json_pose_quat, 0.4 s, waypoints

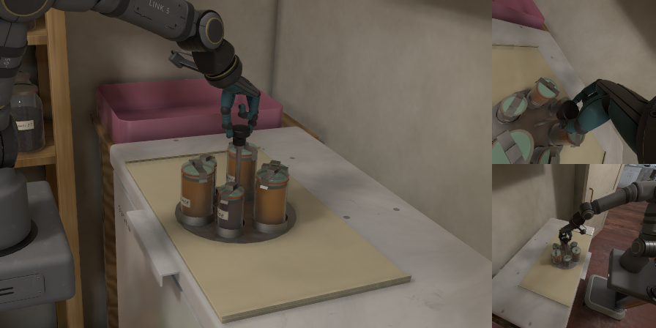R 499 58 178, -1 0 -100, 96 28 -1, 20, tips 12 17 104, 12 62 105, 5 36 55. Base. Camera 70 -927 562, 38 84 -39, 92 -39 5
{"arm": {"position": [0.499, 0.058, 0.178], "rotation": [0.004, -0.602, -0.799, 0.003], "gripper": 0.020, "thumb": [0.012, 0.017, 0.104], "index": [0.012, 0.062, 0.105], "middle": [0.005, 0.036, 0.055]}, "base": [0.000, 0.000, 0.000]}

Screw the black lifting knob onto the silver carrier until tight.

{"arm": {"position": [0.500, 0.057, 0.178], "rotation": [0.000, -0.893, -0.450, 0.000], "gripper": 0.005, "thumb": [0.014, 0.031, 0.101], "index": [0.014, 0.046, 0.101], "middle": [0.005, 0.037, 0.053]}}
